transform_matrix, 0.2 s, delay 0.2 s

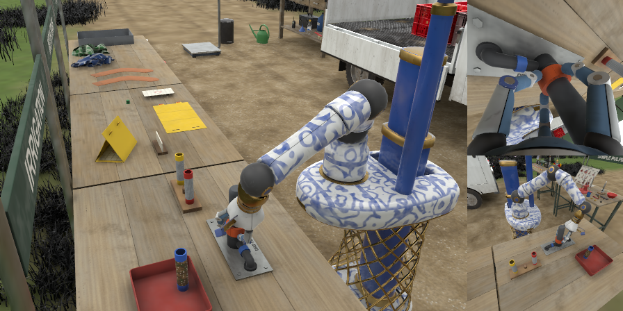R 490 204 66, 0 -46 -89, -1 -89 46, 47, tips 0 -14 147, 34 19 147, -37 19 147. Base. Camera 764 1033 743, -26 -85 -46, -95 30 0
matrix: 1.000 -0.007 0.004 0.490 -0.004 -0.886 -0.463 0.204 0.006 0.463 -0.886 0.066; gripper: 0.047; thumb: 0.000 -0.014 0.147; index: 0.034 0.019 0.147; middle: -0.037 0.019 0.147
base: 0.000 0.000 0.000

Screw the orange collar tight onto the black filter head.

matrix: 0.691 -0.639 -0.337 0.507 -0.723 -0.612 -0.322 0.195 0.000 0.466 -0.885 0.065; gripper: 0.029; thumb: 0.000 -0.006 0.144; index: 0.031 0.018 0.147; middle: -0.033 0.017 0.147
